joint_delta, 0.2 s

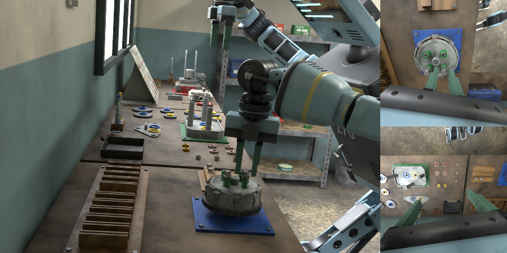R joints 169 49 -97 92 -58 115 -131, 458 -295 362, 0 0 -100, 0 100 0, 110. L joints 126 42 -80 96 93 -99 116, 553 223 125, 1 -2 -100, -88 47 -2, 24. Torso joints 287. Base. Camera 946 1064 434, -28 -93 -24, -96 27 8

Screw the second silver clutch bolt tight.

L502499496498502501759476 B500500500
